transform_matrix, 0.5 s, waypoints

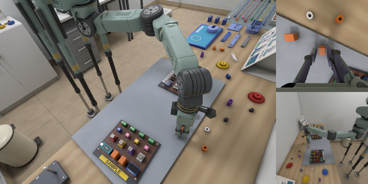R 856 -161 43, 0 0 -100, 37 -93 0, 31. Base. Camera 931 -441 570, -47 47 -75, 78 61 -10
matrix: 0.929 0.369 0.000 0.856 0.369 -0.929 -0.001 -0.161 0.000 0.001 -1.000 0.043; gripper: 0.031
base: 0.000 0.000 0.000

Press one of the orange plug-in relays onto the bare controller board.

matrix: 0.930 0.369 0.000 0.856 0.369 -0.930 -0.001 -0.161 0.000 0.001 -1.000 0.043; gripper: 0.009
